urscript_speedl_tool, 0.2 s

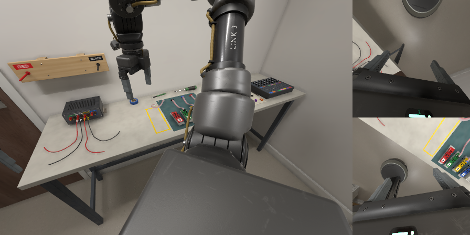R -133 232 449, 0 100 0, 37 0 93, 110. L -390 284 106, 0 100 0, -36 0 -93, 110. Camera 565, 0 64 77, 100 0 0

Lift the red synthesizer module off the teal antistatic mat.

speedl(in_tool([0.001, 0.001, 0.006, 0.00, 0.00, 0.00]), a=5) # right
rq_move(0) # right
speedl(in_tool([-0.001, -0.001, 0.006, 0.00, 0.00, 0.00]), a=5) # left
rq_move(0) # left
